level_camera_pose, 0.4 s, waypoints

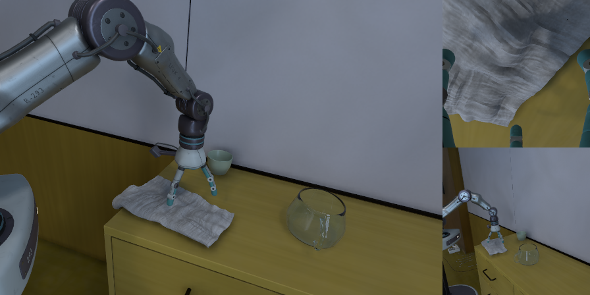R -39 379 556, 1 100 1, 52 -1 85, 119, tips 0 -69 124, 59 34 123, -59 34 124. Camera 1180, 5 41 91, 99 -13 0
R490595389501600501552499585119t500500500i500500500m500500500

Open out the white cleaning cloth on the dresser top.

R486603391501600501556499583119t500499499i499500501m500501500
